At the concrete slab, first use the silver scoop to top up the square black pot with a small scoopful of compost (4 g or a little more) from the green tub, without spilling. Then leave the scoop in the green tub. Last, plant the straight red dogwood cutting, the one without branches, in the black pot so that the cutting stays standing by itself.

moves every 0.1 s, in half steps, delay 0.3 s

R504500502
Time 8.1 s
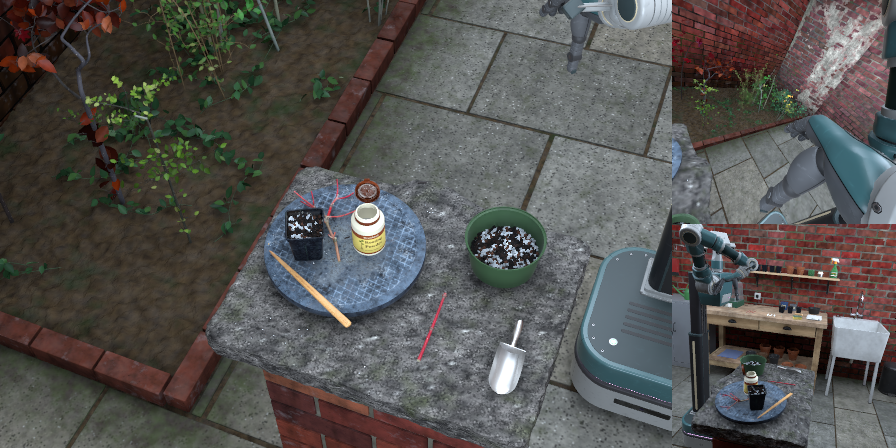C550 R574750551475596515478479595096t515488623i521606624m504606625r487607622l472604602e579676591

hold
Ri501500500r500489501l500498501
Ri502500500m501500500r500458494l502476507
Ri502500500m502500500r502437467l506446496
Rm502500500r503450448l507440468
Rl505463455
Rr501497480l501490465
Rl500500486
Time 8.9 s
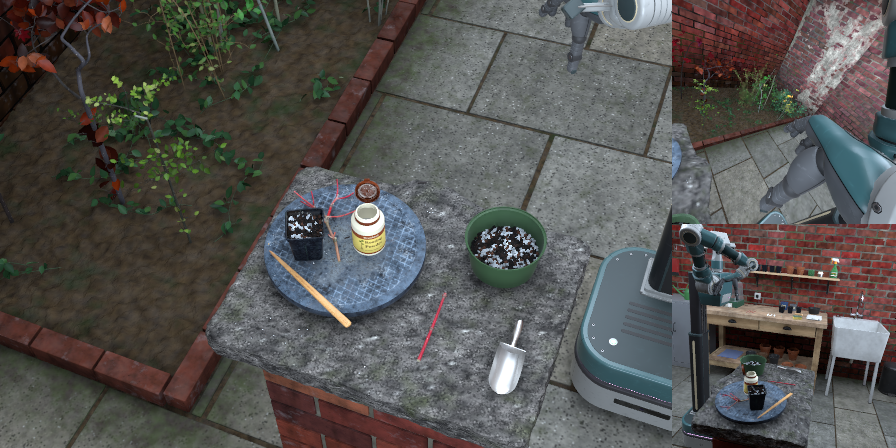C550 R574750551475596515478479595096t515488623i523605624m505606625r489549602l476561605e579676591

Ri500498501r500501495l500501494
R502500496498498500500t500506501i500491501m500494500
R501500488498494502500t500511501i500486501m500488500
R500504478496488502500t500512501i501488500m500488500
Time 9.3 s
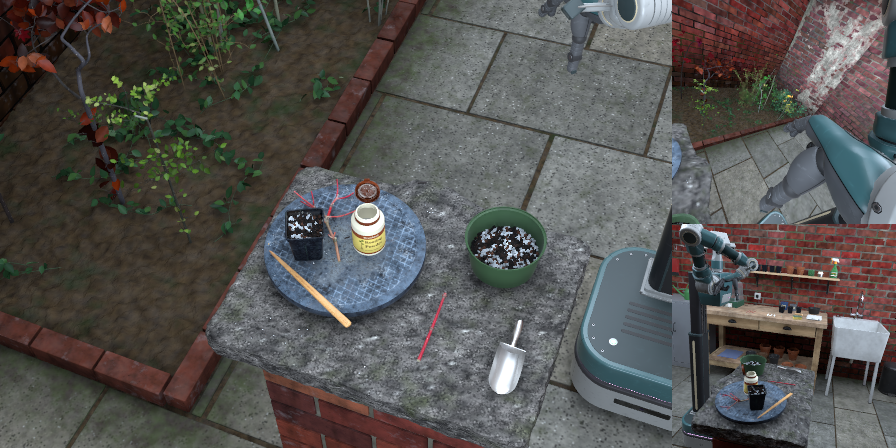C550 R574750551475596515478479595096t515488623i523605624m506606625r490540569l478539562e579676591

R499508466494484503500t500513500i501490500m500488500
R495512454492478503500t500512500i500489500m500488500
R492514442490472505500t500513500i500489500m500488500
R491514435488466505500t500513500i500489500m500488500
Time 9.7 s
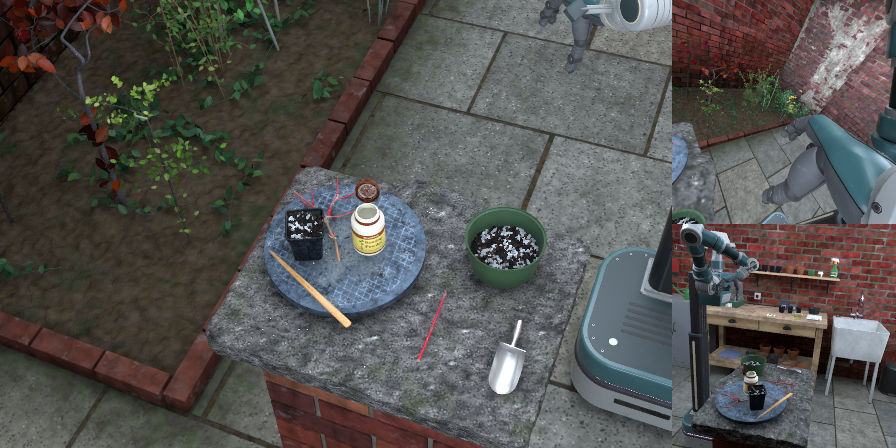C550 R573751546473596511471482594074t515502624i524589626m506592625r490540566l479539560e579676589

R491516431488464505500t500511500i500490500m500488500e485512467
R491518427488464505500t500508500i500494500m500495500e468526465
R488520421490464503500t500502500i500496500m500495500e468530463
R485524415492464499500t500502500e478524460
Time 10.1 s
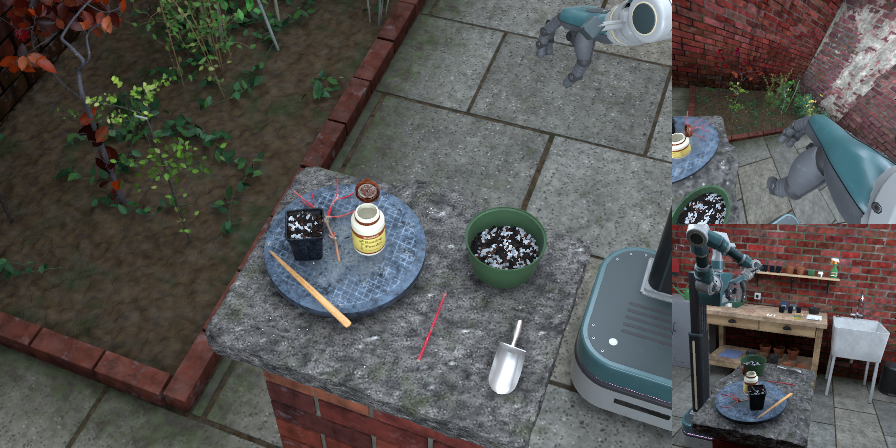C550 R570754533469595498452486586044t515517624i524575626m506577625r490540566l479539560e578677582

R485526409496464496500t500503499i500497499m500497499e481524456
R484528405499464494500t501513497i499493498m500493498r500500497l500500498e469540451
R482532403505466491500t500502500i500499500m500499500r500500499l501500500e471544447
R480534403509468487500t500497501i500503501m500502501r500500501e470550443
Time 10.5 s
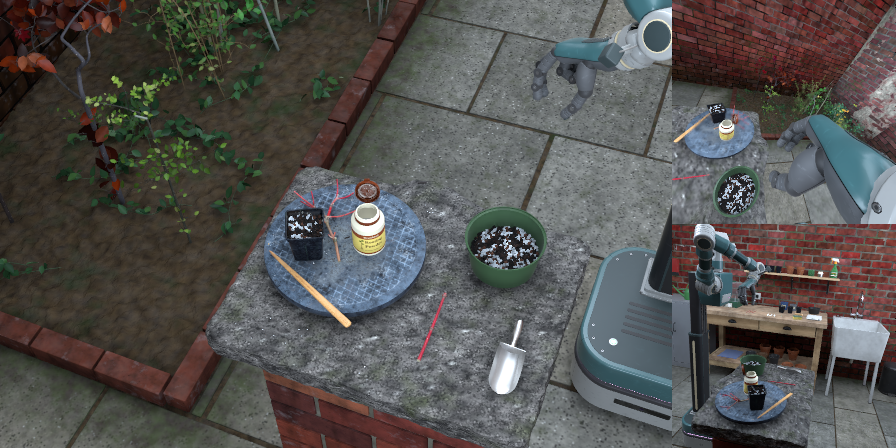C550 R567759515472595485431491572035t515521624i524571625m506572625r490540566l479539560e573682572

R482536401513470485500m500503501l500500501e477548436
R482536405516474482500e489542433
R485536409518476482500e503534429
R488532419517478484500e502538438
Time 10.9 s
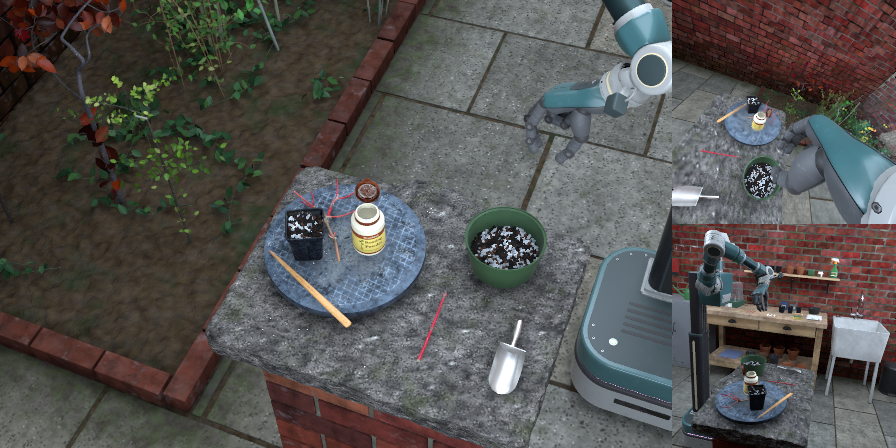C550 R563765497482597485418493556032t515524624i524570625m506571625r490540566l479539559e567691560

R489526433513482487500e501538448
R491520451509486489500e498534460
R495512468505490493500e495530472
R500506484504494498500e494522484
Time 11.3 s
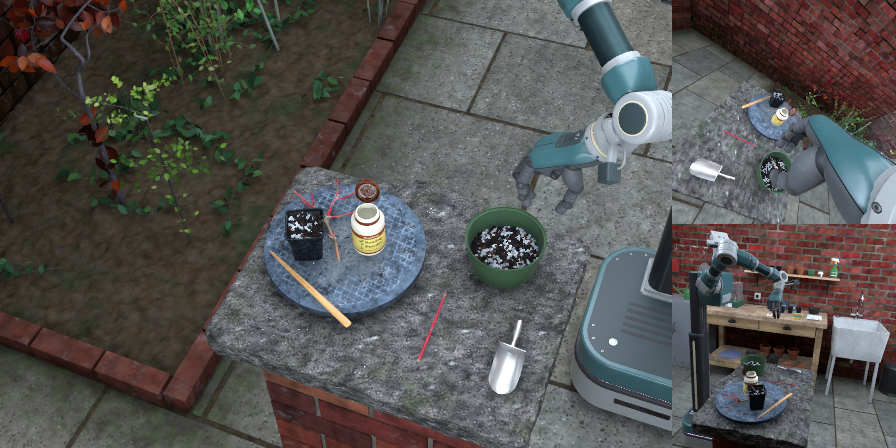C550 R560773479495600496409497541034t515522624i524571626m506571625r490540566l478539560e568699546

hold
R504498500
hold
hold
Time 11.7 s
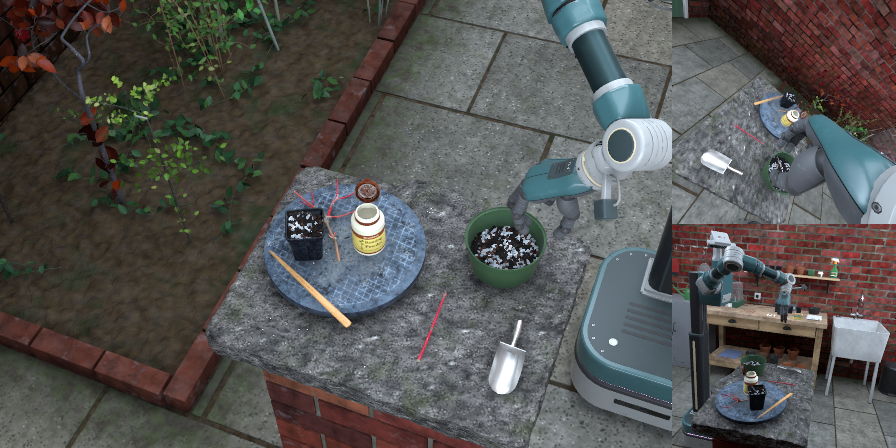C550 R559775473500600500407500536034t515522624i524571626m506571625r490540566l478539560e567703543

hold
hold
R506498501
hold
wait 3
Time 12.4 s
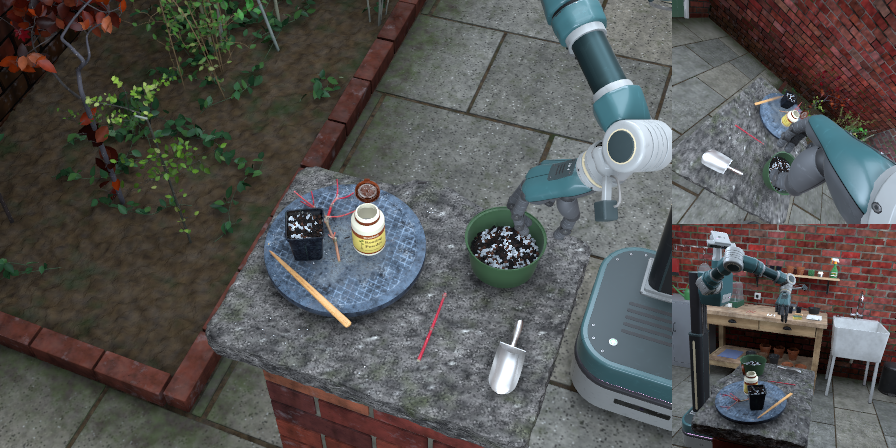C550 R559775473499600500407499536034t515522624i524571626m506571625r490540566l478539560e568702543

R502504502e498508500
R502514502e498518500
R504524502e500528500
R504534502e500538500
R504542502e500544500
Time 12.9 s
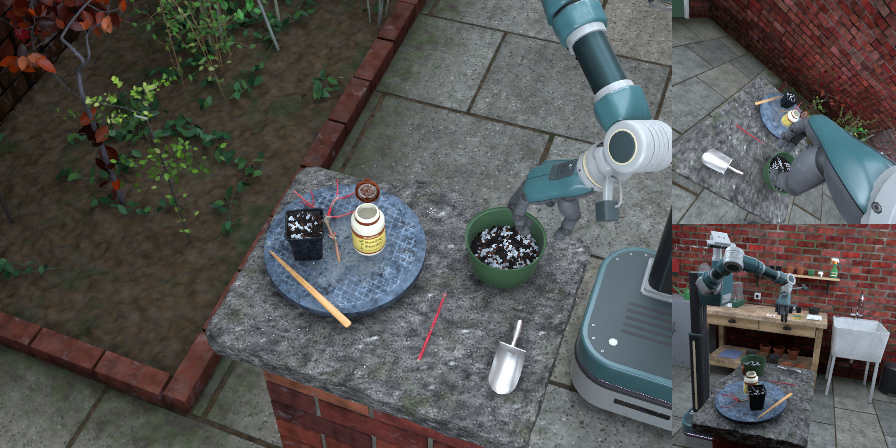C550 R559777473499600500407499536034t515522624i524571626m506571625r490540566l478539560e567704543

R502550502e498550498
R502554502e498550496
R502546502e498546498
R504540502e500544500
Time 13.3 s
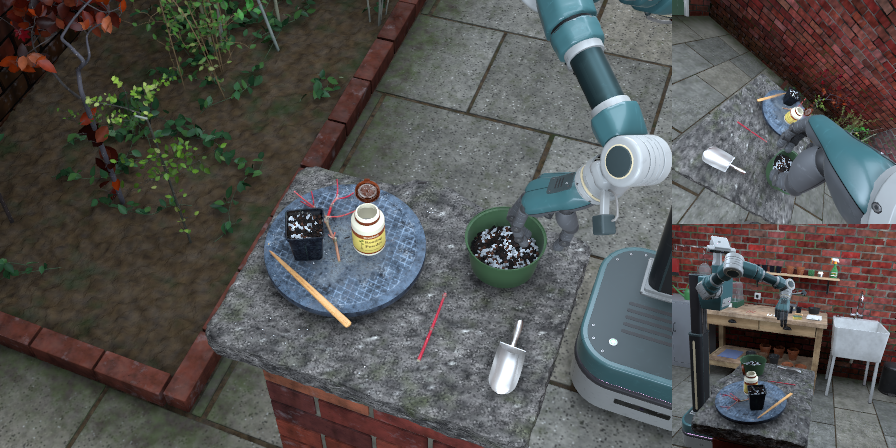C550 R559787474499600500407499536034t515522624i524571626m506571625r490540566l478539560e568712543

R504538502e500546500
R504542502e500548500
R502546500e498550498
R502546500e498546498
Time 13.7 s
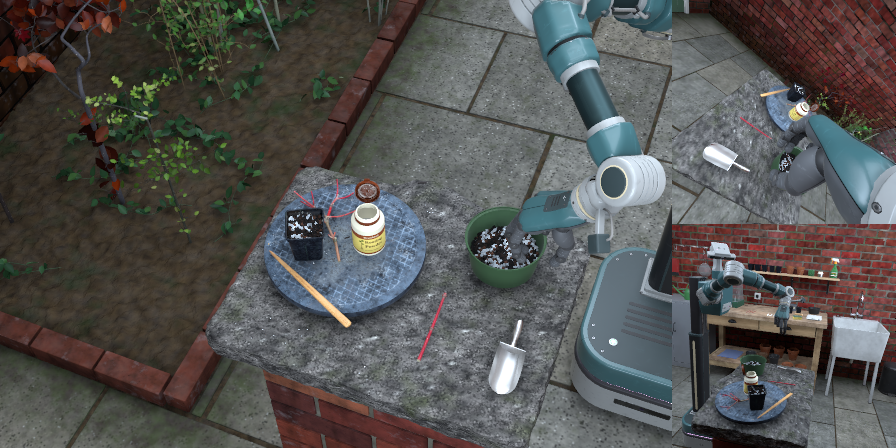C550 R559796474499600500407499536034t515522624i524571626m506571625r490540566l478539560e567721542

R502538502e500542500
R504538502e500542500
R504538502e500544500
R502542502e500546498
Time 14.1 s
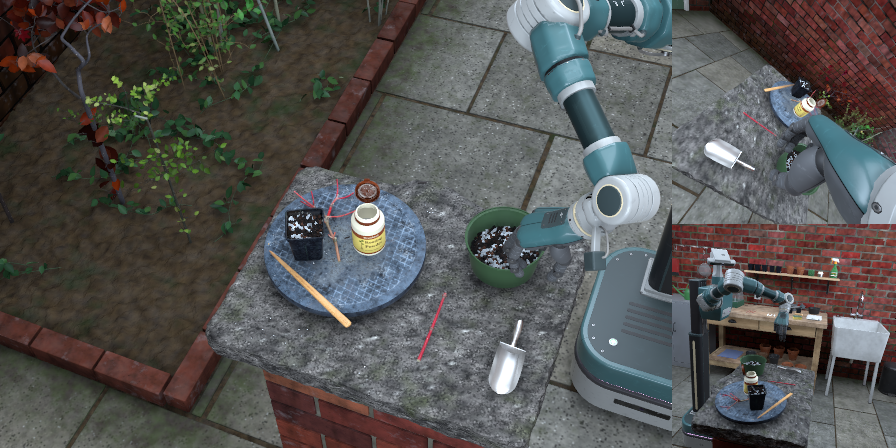C550 R559805473499600500407500536034t515522624i524571626m506571625r490540566l478539560e567730542

R502544502e500546500
R502544502e498548500
R504542502e498548498
R502542502e498546498
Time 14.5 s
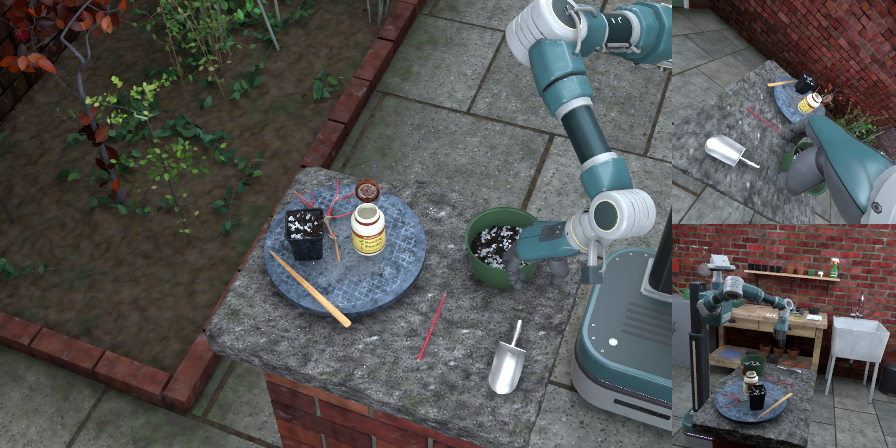C550 R559813474499600500407499536034t515522624i524571626m506571625r490540566l478539560e567739542

R502540500e500542498
R502538500e500542500
R504540502e500544500
R504540502e500546500
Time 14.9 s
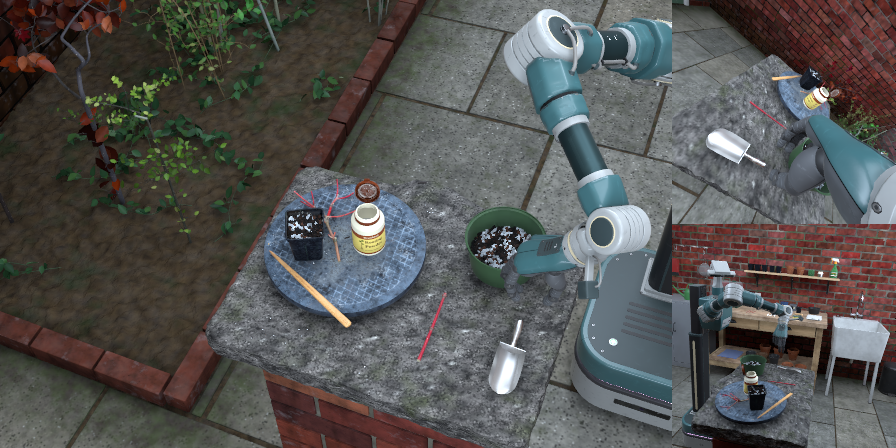C550 R559823473499600500407499536034t515522624i524571626m506571625r490540566l478539560e567748542

R502542502e500546500
R502538500e500546500
R502530502e500542502
R502518502e500530502
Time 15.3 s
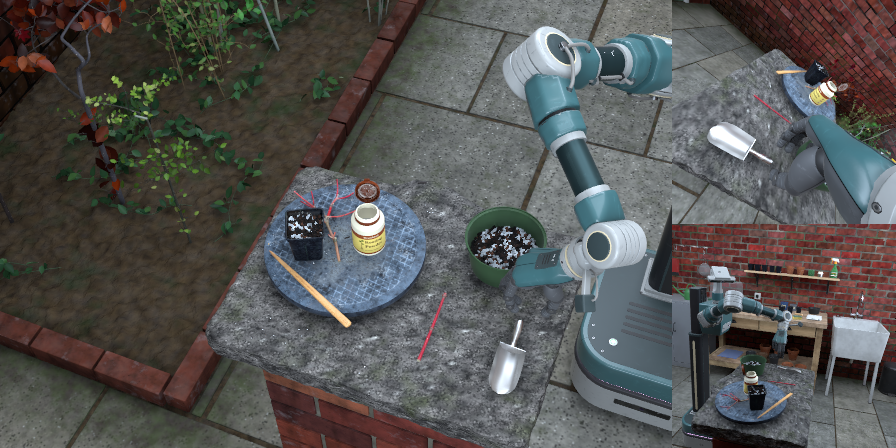C550 R559832474499600500407499536034t515522624i524571626m506571625r490540566l478539560e567757542

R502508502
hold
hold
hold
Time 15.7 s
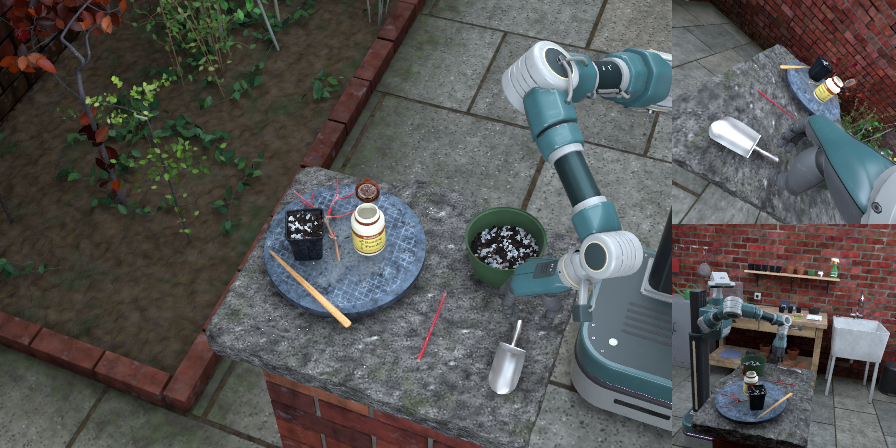C550 R559835474499600500407499536034t515522624i524571626m506571625r490540566l478539560e568763543

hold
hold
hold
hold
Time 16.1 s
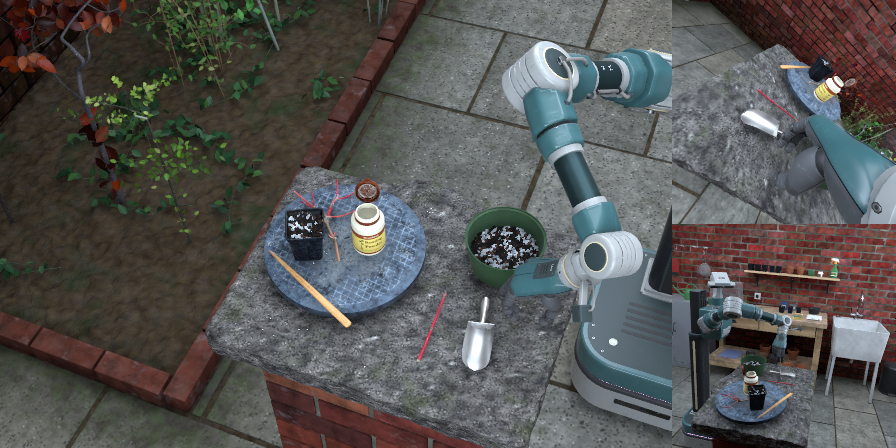C550 R559835474499600500407499536034t515522624i524571626m506571625r490540566l478539560e568763543

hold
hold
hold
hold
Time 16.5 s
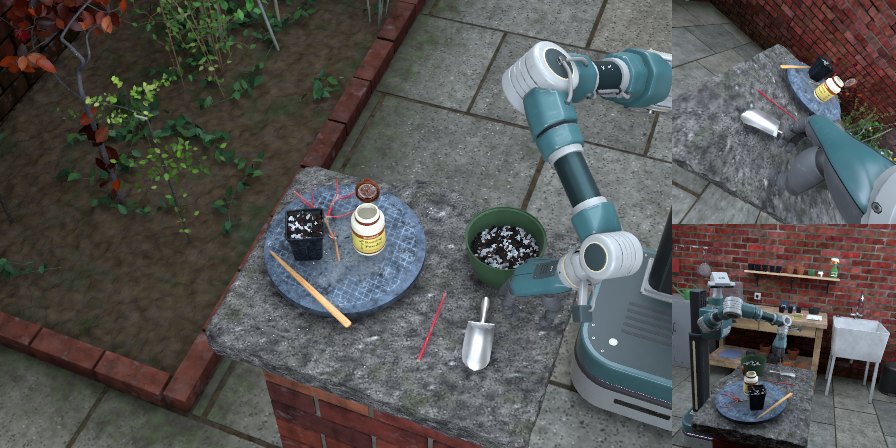C550 R559835474499600500407499536034t515522624i524571626m506571625r490540566l478539560e568763543

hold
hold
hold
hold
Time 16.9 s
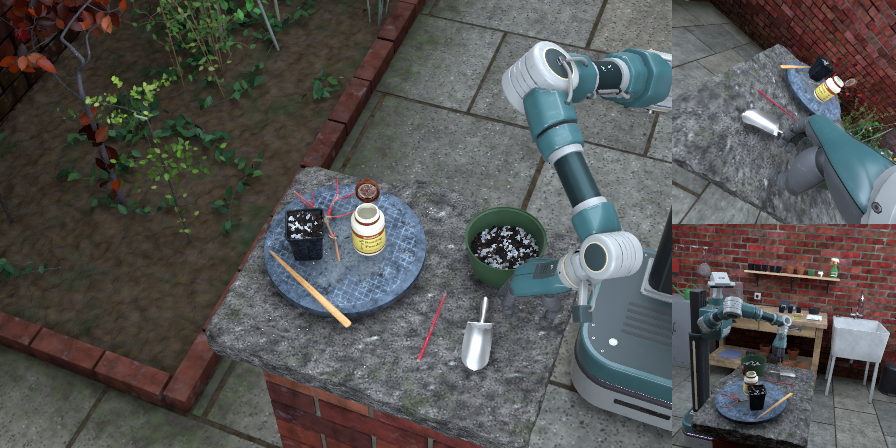C550 R559835474499600500407499536034t515522624i524571626m506571625r490540566l478539560e568763543

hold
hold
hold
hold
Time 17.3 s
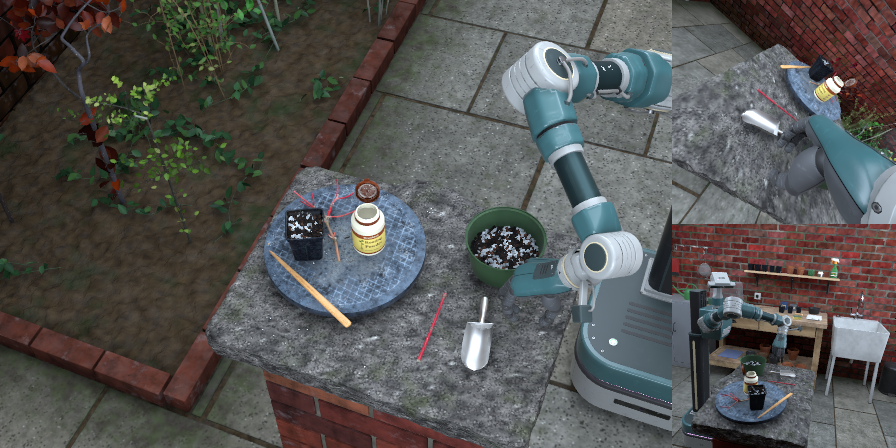C550 R559835474499600500407499536034t515522624i524571626m506571625r490540566l478539560e568763543

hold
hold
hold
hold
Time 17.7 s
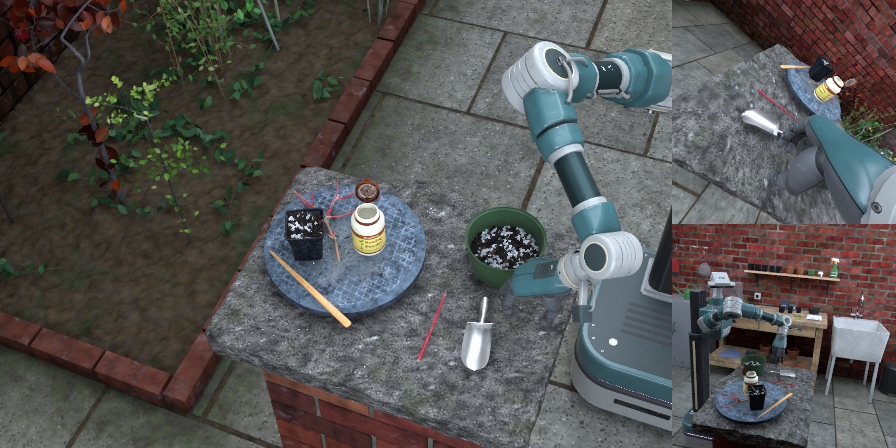C550 R559835474499600500407499536034t515522624i524571626m506571625r490540566l478539560e568763543

R495500507498498496500
R481502514497496492500
R464502524497492488500
R451502529497488486500
R447502533494486484500
R449504533494486484500
R460502526495490488500
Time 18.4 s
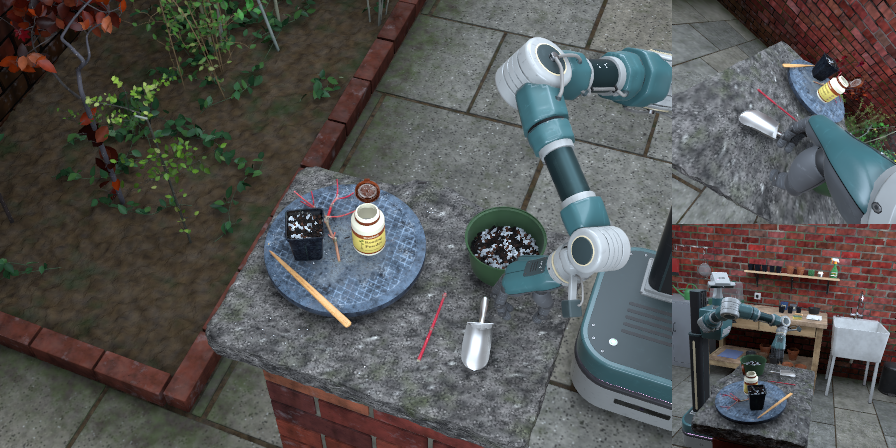C550 R553836477507600498405507531034t515522624i524571626m506571625r490540566l478539560e562764551

R474500517497494492500e481520530
hold
R498500504500498498500
hold
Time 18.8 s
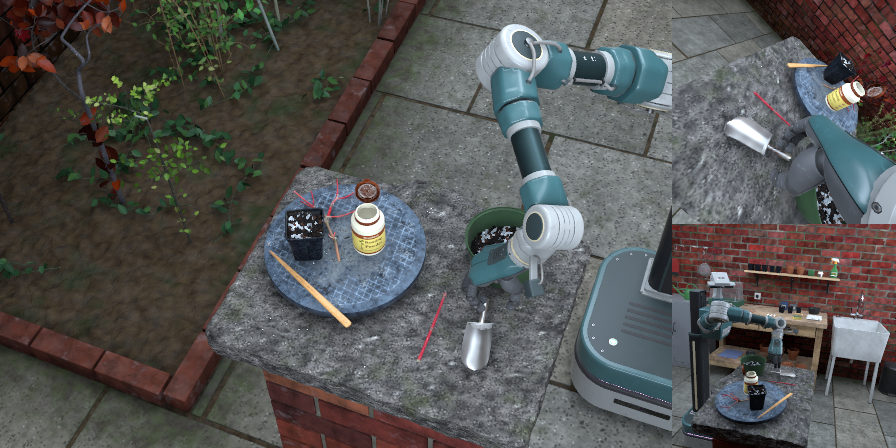C550 R544837483516599496404517523034t515522624i524571626m506571625r490540566l478539560e557768561

R502498502
hold
R502504502
R500508502
